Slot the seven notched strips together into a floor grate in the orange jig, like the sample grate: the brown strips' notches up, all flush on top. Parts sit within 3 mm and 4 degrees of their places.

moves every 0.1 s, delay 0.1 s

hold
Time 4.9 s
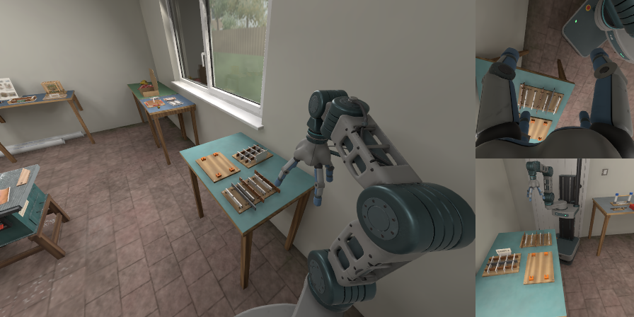C535 R557599358500600500401500489161t500407658i593500658m500593658r407500658e563554289

Ri503500499r497500499
Ri511500495r489500495
Ri518500490r482500490
Ri521500487r479500487
hold
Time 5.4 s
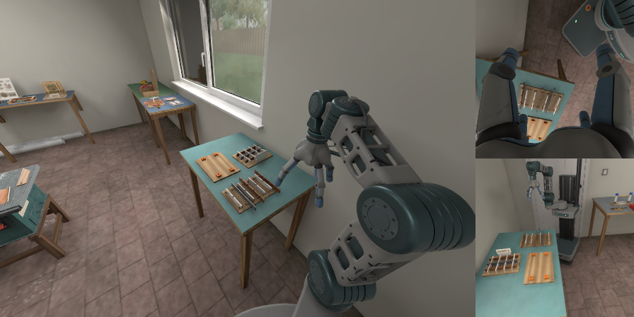C535 R557599358500600500401500489161t500407658i605500652m500593658r395500652e563554289

Ri513500491r487500491
Ri508500494r492500494
Ri507500494r493500494
Rt500501500i504500496m500499500r496500496
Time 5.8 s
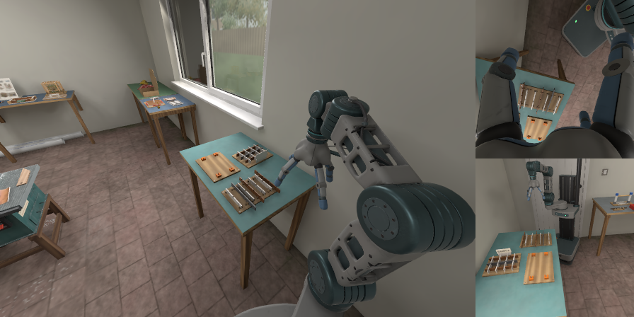C535 R557599358500600500401500489161t500407658i620500642m500593658r380500642e563554289

R500499500t500512500i503500497m500488500r497500497
R500498500
R500498500t500511500m500489500
Rt500510499m500490499
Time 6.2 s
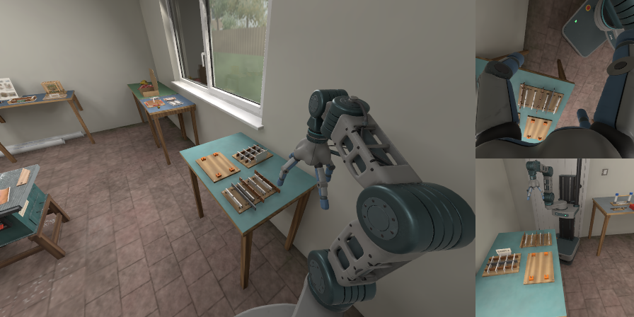C535 R557599358500600500401500489150t500416658i624500638m500585658r376500638e563554290

R500499500t500511500m500489500
Rt500511500m500489500
Rt500512500m500489500
Rt500511500m500489500
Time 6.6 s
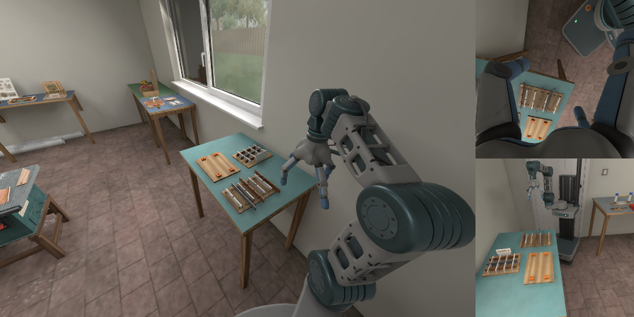C535 R557598358500600500401500489122t500430658i624500638m500571658r376500638e563554290

Rt500511500m500489500 B500500502
Rt500512500m500489500 B502500507
Rt500512500m500489500 B504500515
Rt500512500m500489500 B506500524
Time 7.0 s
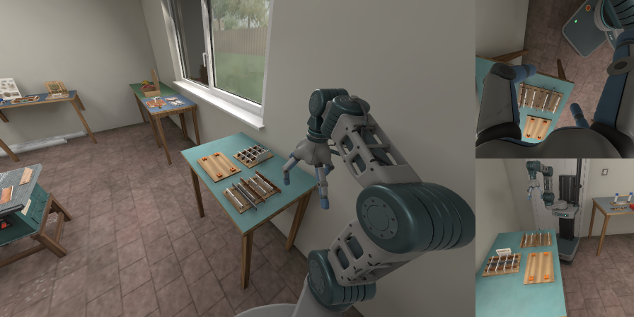C535 R557598359500600500401500489095t500445658i624500638m500559658r376500638e563554289

R499500500t500512500m500488500 B507500532
R499500500t500512500m500488500 B509500539
Rt500513500m500487500 B511501546
Rt500513500m500487500 B513501553
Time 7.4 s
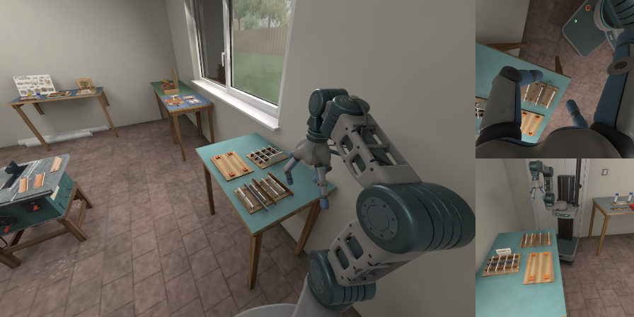C535 R557598358500600500401500489071t500457658i624500638m500547658r376500638e562554290

Rt500513500m500487500 B515501558
R499500500t500513500m500487500 B516501563
Rt500513500m500487500 B517501568
Rt500512499m500486499 B518501572
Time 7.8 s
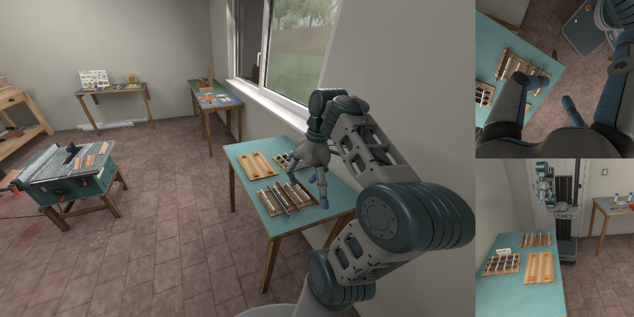C535 R556598358500600500401500489036t500475658i624500638m500531658r376500638e564554288

Rt500506499m500486499 B518501576
Rm500496499 B519502579
Rt500505498i498500502m500494497r502500502 B520502580
Rt500501500i501500500m500499500r499500500 B520502579
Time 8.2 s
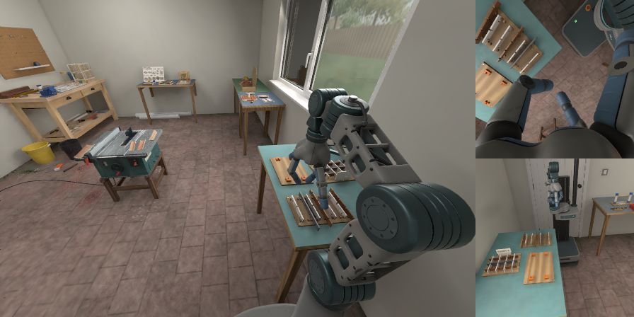C535 R556598359500600500401500489016t500484657i624500638m500518657r376500638e564554288

Rt500503499i498500502m500494498r502500502 B519502578
Ri494500505r506500505 B519502578
Rt500499501i501500499m500499501r499500499 B519502577
Rt500500501i501500499m500501500r499500499 B519502574
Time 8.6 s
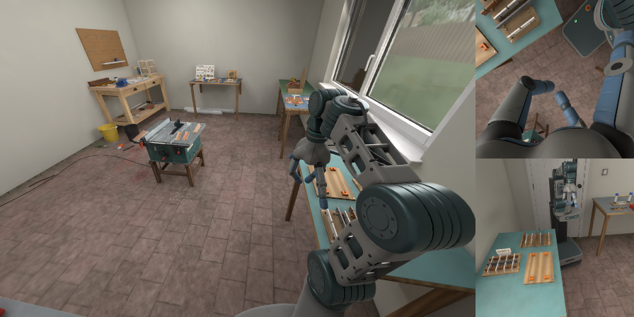C535 R556598358500600500401500489008t500487656i621500641m500514655r379500641e564554288

Rt500498501i504500497m500501502r496500497 B518502570
Rt500502499i501500499m500498499r499500499 B516501565
Rt500499500i501500499m500500501r499500499 B515501561
B514501557
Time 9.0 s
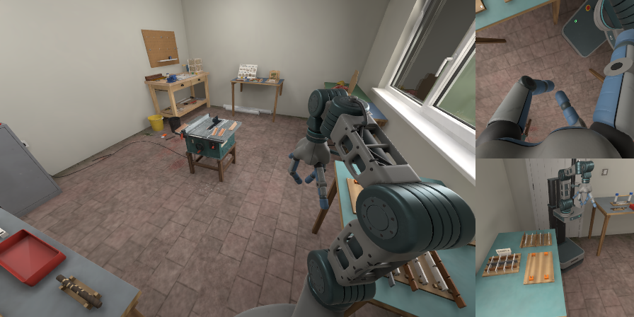C535 R556598358500600500401500489009t500486657i623500639m500514656r377500639e563554288

B512501551
B510501543
B509501536
R501500500 B507501529
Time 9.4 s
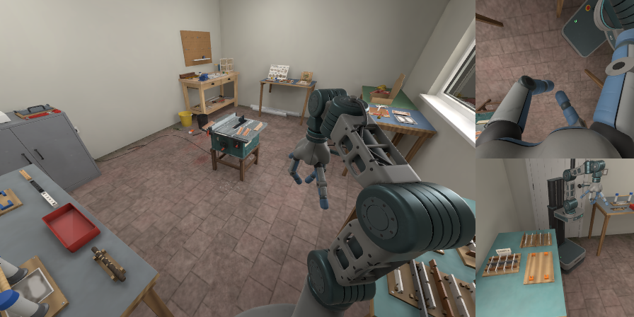C535 R556598358500600500401500489011t500485657i624500638m500515657r376500638e563554289

B505501521
B503501513
hold
R501500500 B505501496
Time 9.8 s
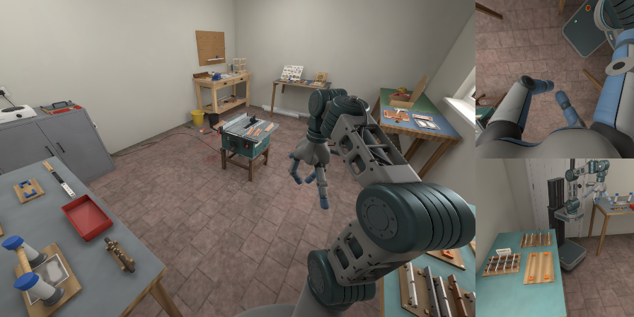C535 R557598358500600500401500489011t500485657i624500638m500515657r376500638e563554290

B514501486
B524500473
B533499459
B541498449
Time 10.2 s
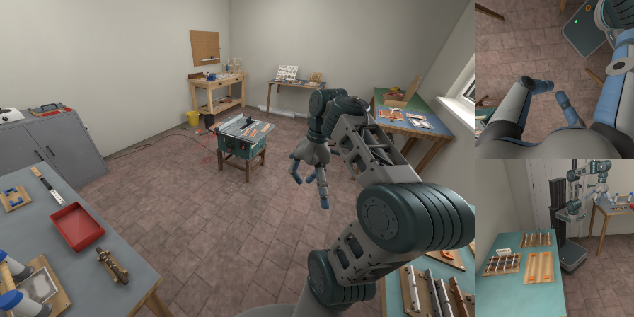C535 R557598359500600500401500489011t500485657i624500638m500515657r376500638e562554288

R501500501 B548498443
B555497437
B560496430
B564495426
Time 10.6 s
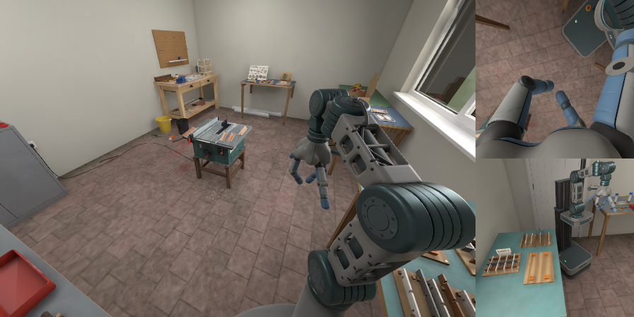C535 R557598359500600500401500489011t500485657i624500638m500515657r376500638e562554287

R501500500 B566494426
B567494428
B566494431
B564495434
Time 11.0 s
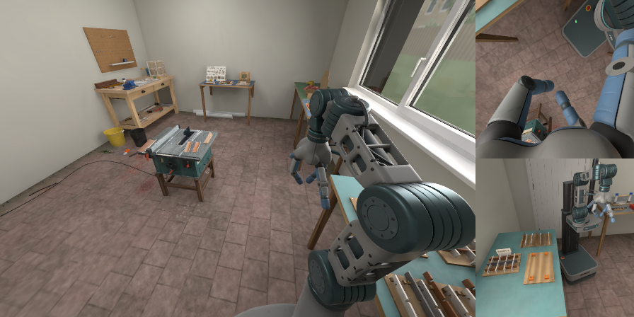C535 R557598358500600500401500489011t500485657i624500638m500515657r376500638e562554286

B560495438
B555496444
B548496452
B541497461
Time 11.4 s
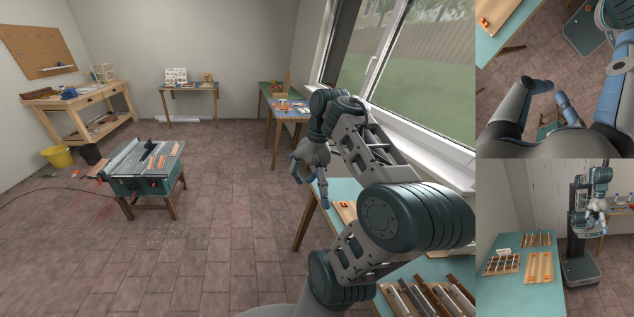C535 R557598358500600500401500489011t500485657i624500638m500515657r376500638e562554287

B532498470
B523498480
R499499498 B514498488
R499499499 B505498494
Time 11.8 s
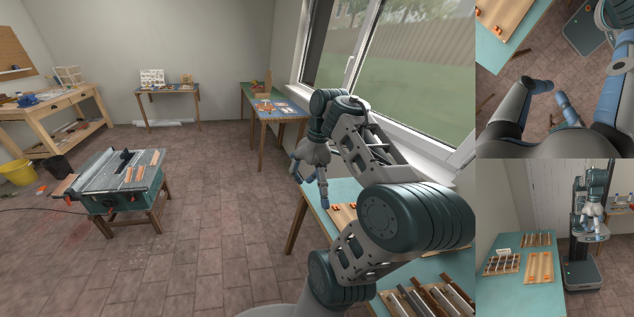C535 R557598358500600500401500489011t500485657i624500638m500515657r376500638e563554289

B500498489
B499498473
B500498456
R502501500 B501498444
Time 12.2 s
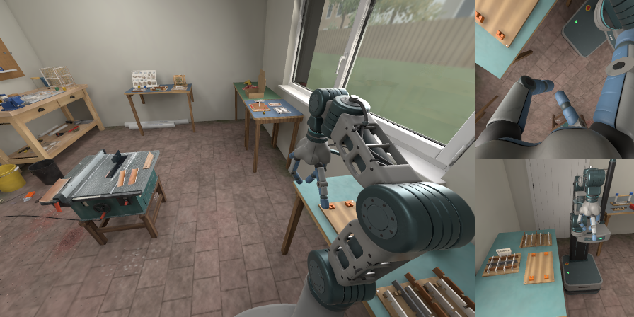C535 R557598359500600500401500489011t500485657i624500638m500515657r376500638e562554290

B501498436
B500498432
B500498431
B500498433
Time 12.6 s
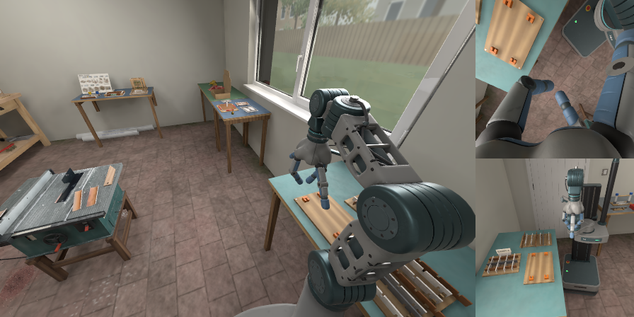C535 R557598358500600500401500489011t500485657i624500638m500515657r376500638e561554290

B500498439
B500498448
B500498459
B499498473
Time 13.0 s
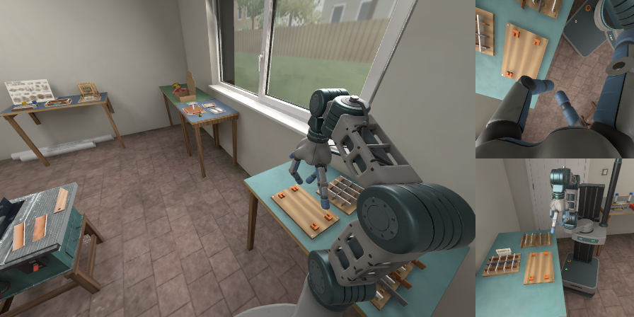C535 R557598358500600500401500489011t500485657i624500638m500515657r376500638e562554290

R499500500 B499498488
R498499500
hold
hold
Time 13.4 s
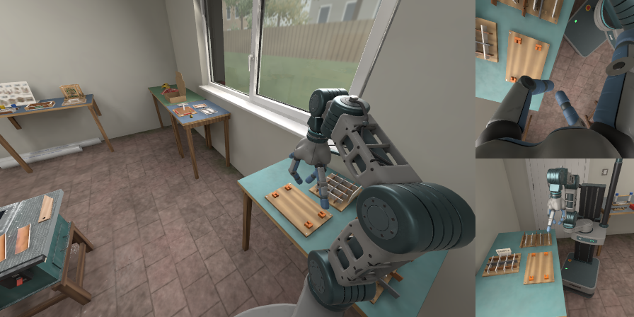C535 R557598358500600500401500489011t500485657i624500638m500515657r376500638e563554290

hold
R507500497500501500500 B500500500
R516500494500503500500
R527500490500509500500
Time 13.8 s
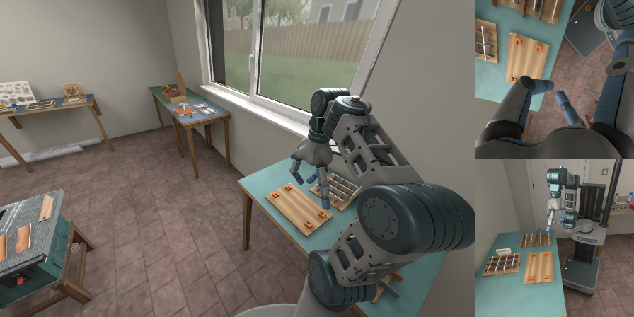C535 R559598358500600500401500490011t500485657i624500638m500515657r376500638e563554289

R534500487500516500500
R537500486500522500500
R538500485500527500500
R538500486500529500500
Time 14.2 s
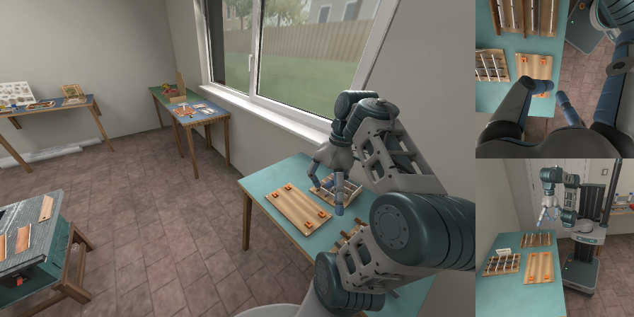C535 R573598352500600500401499515011t500485657i624500638m500515657r376500638e565554284

R538500486500530499500
R538501486499529499500
R538501486499529500500
R538502486500529500500
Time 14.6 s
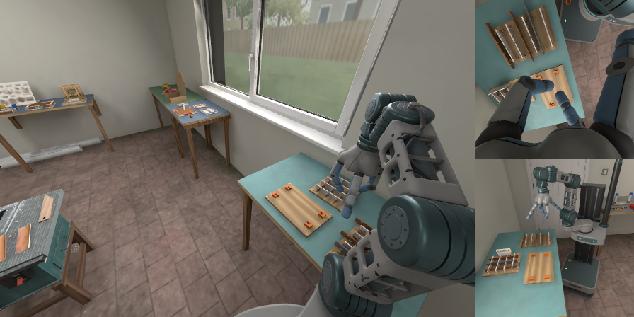C535 R587598347500600500414500551011t500485657i624500638m500515657r376500638e565554282

R538503485500530499500
R537504485500530499500
R537505486500529499500
R537508486500529500500
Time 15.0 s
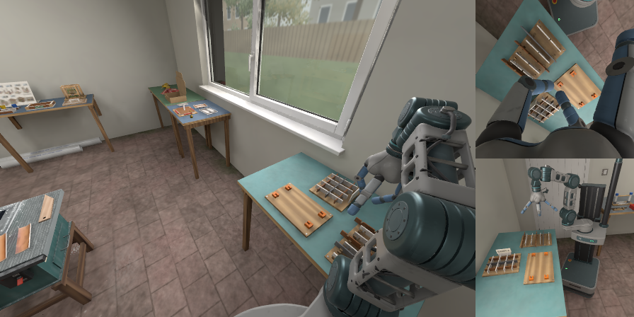C535 R605600340500600500449500586011t500485657i624500638m500515657r376500638e567554282

R536511487500529500500
R534516488499529499500
R531521488499529499500
R525527490500529500500
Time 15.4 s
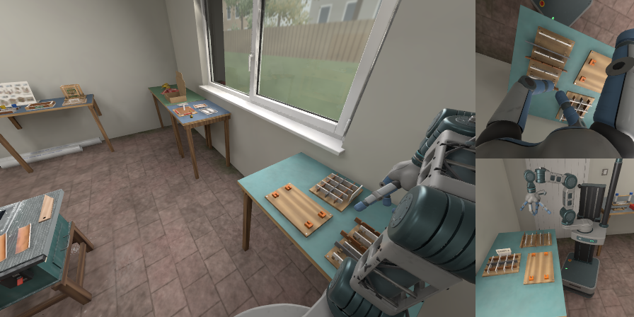C535 R620606335500600499490500599011t500485657i624500638m500515657r376500638e570554284

R520532492500529500500
R514535495500529499500
R510537496500530499500
R506538497500530499500
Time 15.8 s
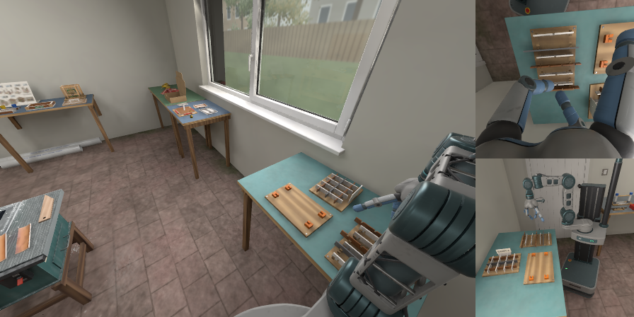C535 R628620331500600500533501594011t500485657i624500638m500515657r376500638e572554286

R503539498500529499500e503500503
R501540499500529499500
R501540499501528500500
R500540501501523500500
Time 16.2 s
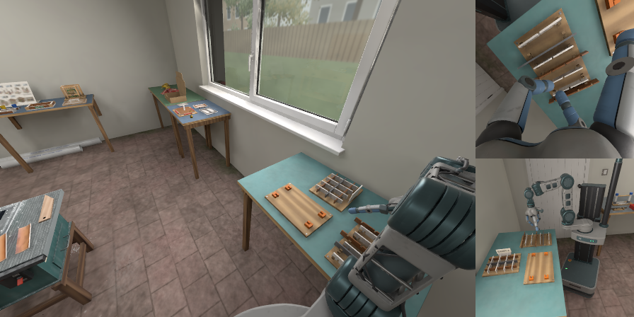C535 R630637331500600499570501572011t500485657i624500638m500515657r376500638e574554288

R500537500500517500500
R500529500500510499500
R500520500
R500510500
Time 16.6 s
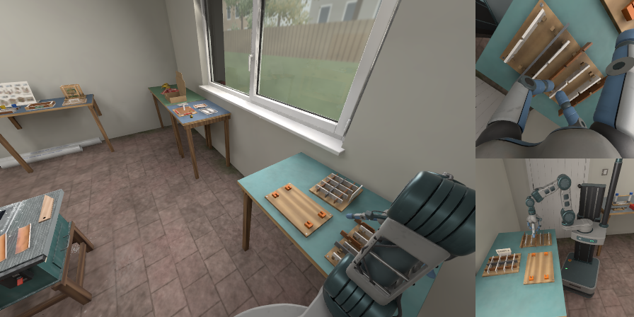C535 R630651331500600500584500555011t500485657i624500638m500515657r376500638e577554292

hold
hold
hold
hold
R499505501
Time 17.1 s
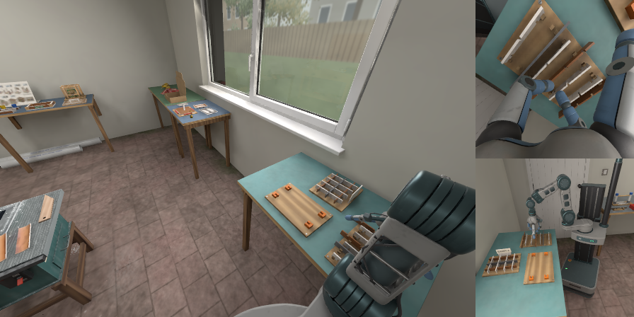C535 R630653331500600500584500555011t500485657i624500638m500515657r376500638e578555293

R498512503
R498518505
R498521505500500501500
R498523504
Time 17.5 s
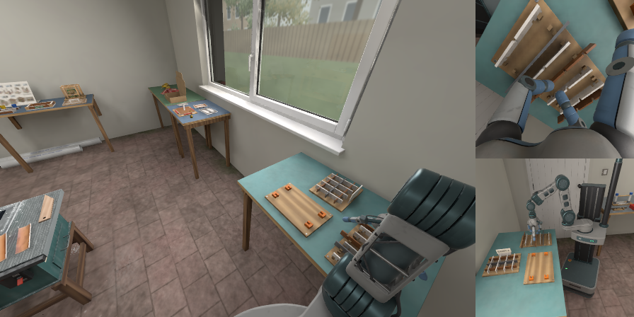C535 R629658332500600500584500555011t500485657i624500638m500515657r376500638e579555295

R499523503
R499519501
R500514500
R500509500
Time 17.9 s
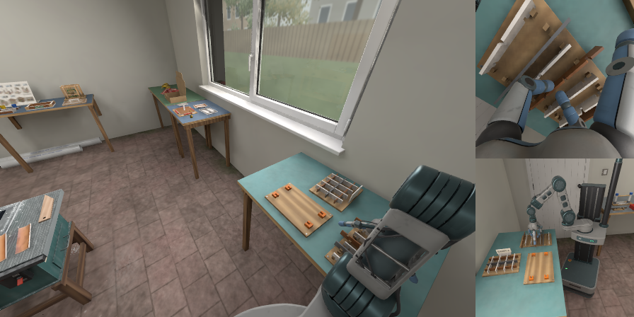C535 R629667333499600500584501555011t500485657i624500638m500515657r376500638e584557299

R500506500
hold
hold
hold
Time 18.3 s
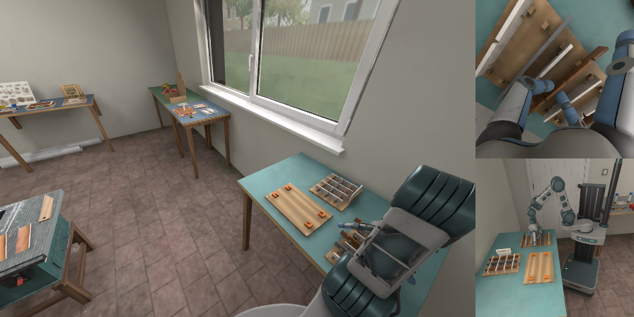C535 R629669333499600500584500555011t500485657i624500638m500515657r376500638e586557300

Rt500504500m500495500
hold
Rt500504500
Rt500504500m500495500
Rt500501500m500499500
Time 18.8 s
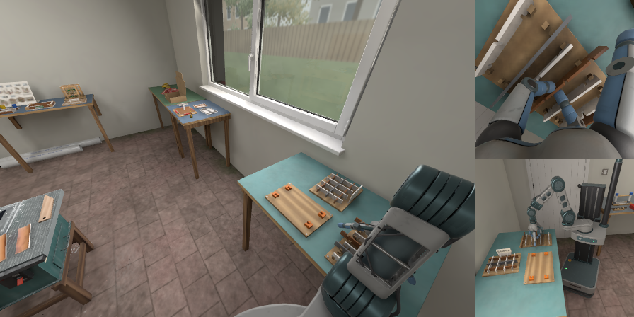C535 R629669333499600500584500555004t500489657i624500638m500511658r376500638e585557300

Rt500506496i498500502m500489493r502500502
Rt500513491i494500505m500478485r506500505
Rt500518488i493500506m500471479r507500506
Ri493500505m500473481r507500505
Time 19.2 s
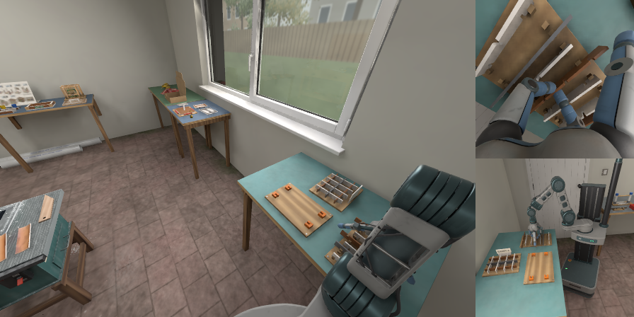C535 R629669333499600500584500555000t500490656i621500641m500509656r379500641e585557300

Ri493500505r507500505
Ri493500505r507500505
Rt500516490i493500505r507500505
hold
Rt500515491i507500494r493500494
Ri510500491r490500491
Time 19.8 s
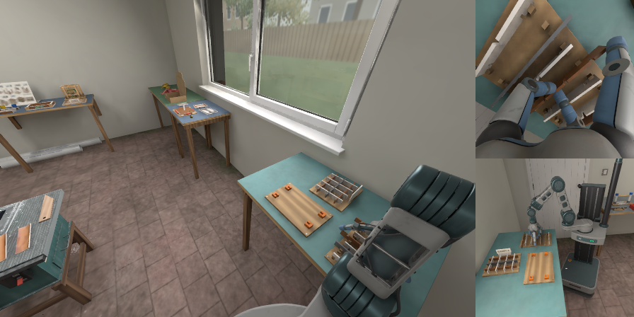C535 R629669333499600500584500555000t500491656i614500646m500509656r385500646e585557300

Ri510500491r490500491
Ri508500493r492500493
Ri503500497r496500497
hold
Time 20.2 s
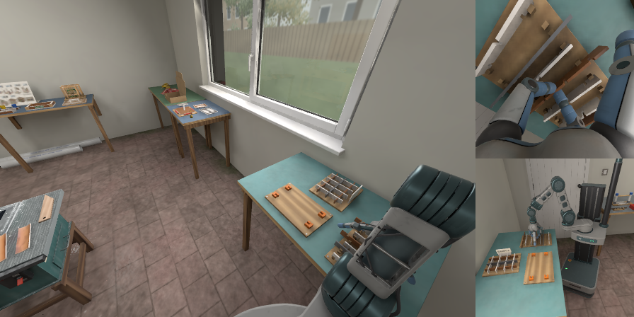C535 R629669333500600500584500555000t500491656i623500638m500508656r376500638e585557300

Ri501500499
hold
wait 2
R500492500
R498484502
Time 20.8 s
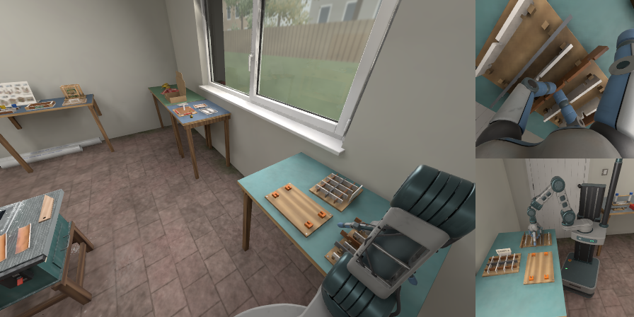C535 R629669333499600500584501555000t500491656i624500637m500508656r374500636e585557300

R490477509
R480474518
R467478529
R457486536
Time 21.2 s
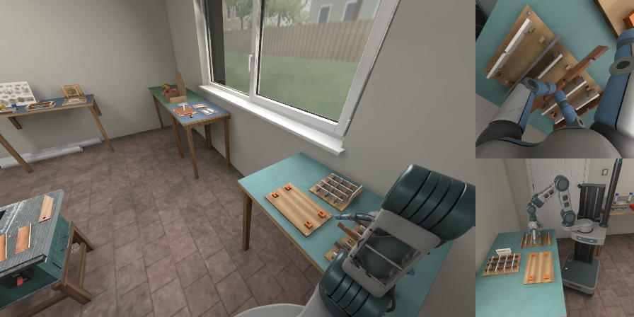C535 R623659338500600500584500555000t500491656i624500637m500508656r374500636e579555298

R453492540
R453496541
R453497542500500500500
R452499542
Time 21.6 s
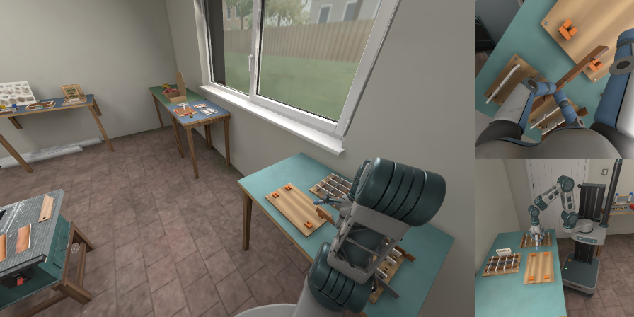C535 R606656353500600500584500555000t500491656i624500637m500508656r374500636e568555303

R452500542
R452501541
R453502541
R454504540
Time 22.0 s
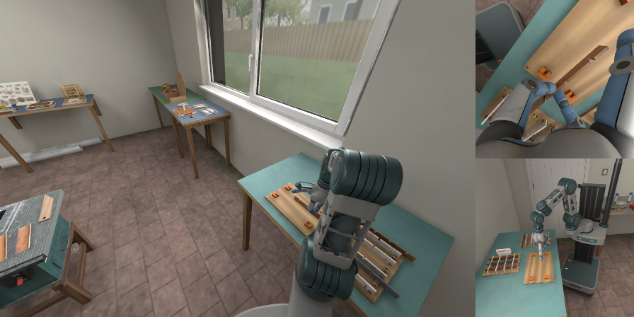C535 R583656373500600499584500555000t500491656i624500637m500508656r374500636e561556314

R460507535
R468511527
R482513516
R493514507
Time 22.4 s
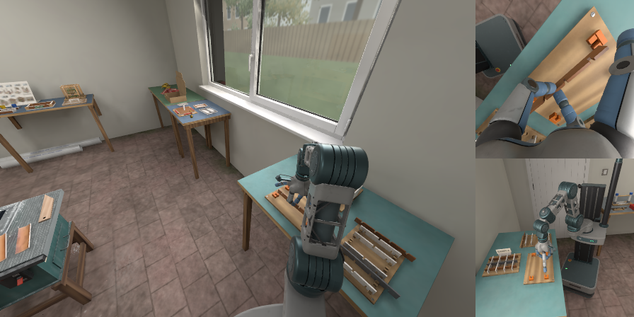C535 R567660387500600499584500555000t500491656i624500637m500508656r374500636e554558325

R498509502
hold
hold
hold
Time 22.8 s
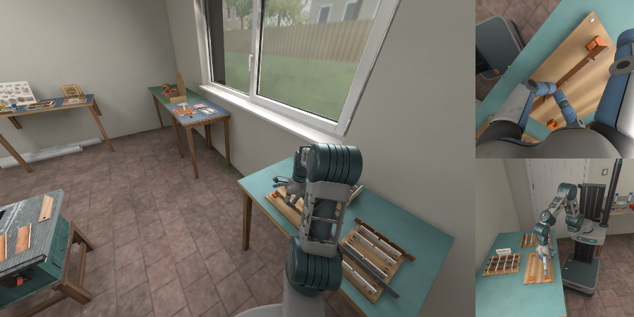C535 R566663388500600500584500555000t500491656i624500637m500508656r374500636e554559328

hold
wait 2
R501502500
R501503500
R501505500
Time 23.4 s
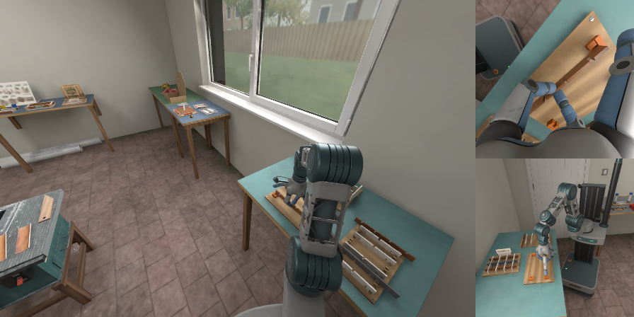C535 R566663388500600500584500555000t500491656i624500637m500508656r374500636e554559328

R501505500
R500506500
R500506500
R500505500
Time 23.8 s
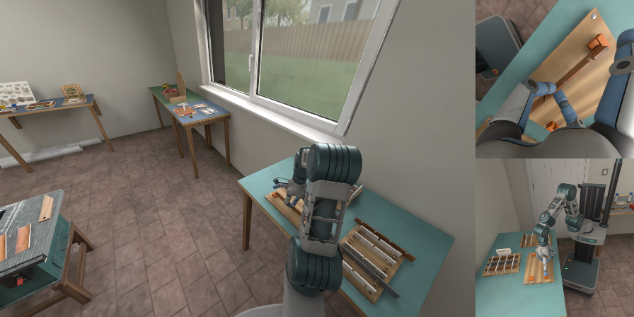C535 R567665388500600500584500555000t500491656i624500637m500508656r374500636e554560329

R500505500
R500506500
R500506499
hold
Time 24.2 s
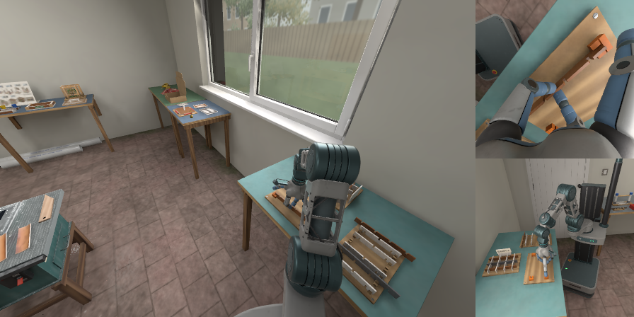C535 R566667388500600500584500555000t500491656i624500637m500508656r374500636e554560331

hold
hold
hold
hold
Rt500509496m500485491
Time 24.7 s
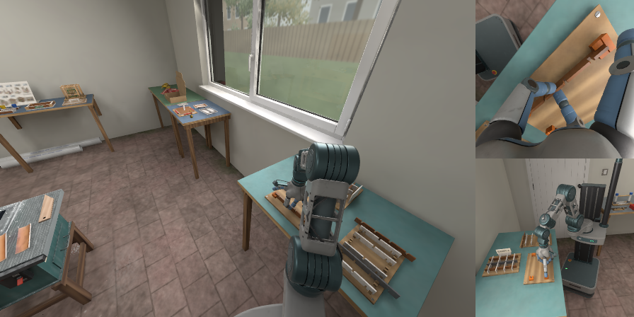C535 R566669388500600500584500555000t500491656i624500637m500508656r374500636e554561331

Rt500501499i501500500m500499499
Rt500498500i499500500m500502500
Rt500497500i499500500m500503500
hold
hold
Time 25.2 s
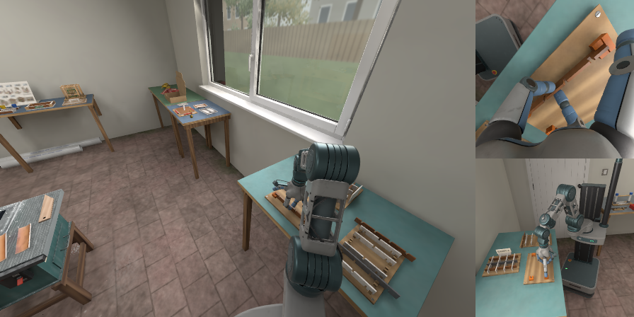C535 R566669388500600500584500555005t500488656i622500639m500511657r374500636e554561331

R501497500i503500498m500501500
R501490500m500502500r501500501
R508483496t500499501m500502501r502500502
R520481489t500498501i500500501m500502501
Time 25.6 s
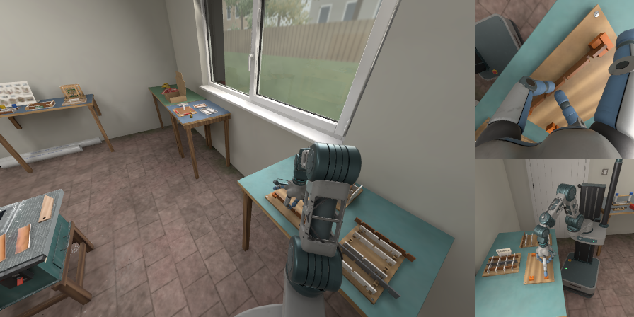C535 R567666387500600500584500555007t500487656i624500638m500513657r374500636e554560330

R534483481i500500501m500502501e517494479
R546488475
R553492471
R554495470
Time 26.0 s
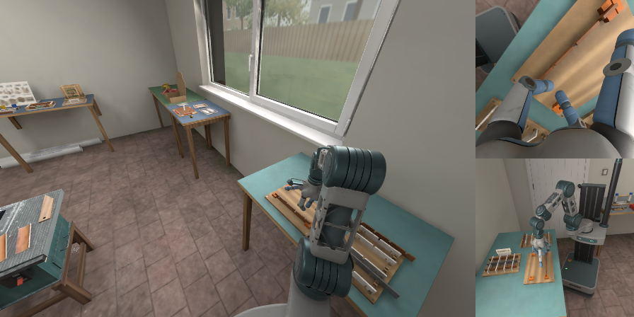C535 R583660379500600500584500555011t500485657i624500638m500514658r375500638e560558322

R554497469
R555498469
R555499469
R555499470
